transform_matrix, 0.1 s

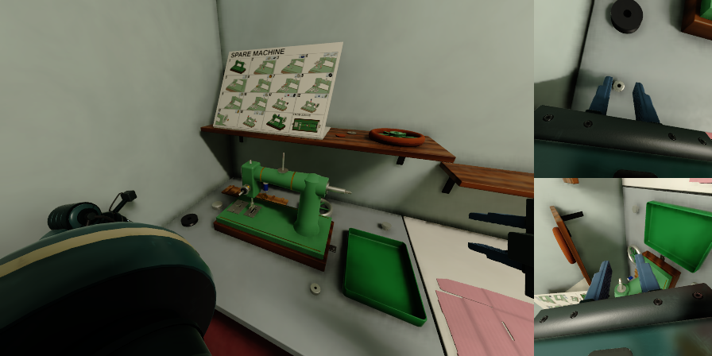R 475 -32 1065, 72 48 -50, -41 -29 -86, 37. L 139 592 852, 55 19 -82, 32 -95 0, 32. Base. Head 44 27. Camera 95 64 1268, 64 62 -46, 70 -72 0
right matrix: 0.561 -0.412 0.718 0.475 -0.828 -0.291 0.479 -0.032 0.012 -0.863 -0.504 1.065; gripper: 0.037
left matrix: 0.774 0.321 0.547 0.139 0.259 -0.947 0.189 0.592 0.578 -0.005 -0.816 0.852; gripper: 0.032
base: 0.000 0.000 0.000
head: 0.772 0.480

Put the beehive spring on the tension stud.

left matrix: 0.775 0.329 0.540 0.138 0.269 -0.944 0.189 0.592 0.572 -0.001 -0.820 0.850
head: 0.771 0.480
